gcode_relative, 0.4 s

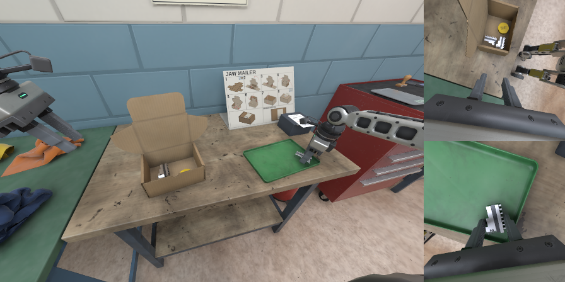R 434 -493 20, 12 8 -99, 58 -81 0, 40. L 442 236 240, 5 -34 -94, -99 -14 0, 34. Base. Head -13 39. Camera 123 -20 445, 75 -18 -63, -23 -97 0

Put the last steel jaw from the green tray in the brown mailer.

T1 G91 G1 X0.2 Y0.0 Z33.5 A0.0 B0.0 C0.0 S24.5
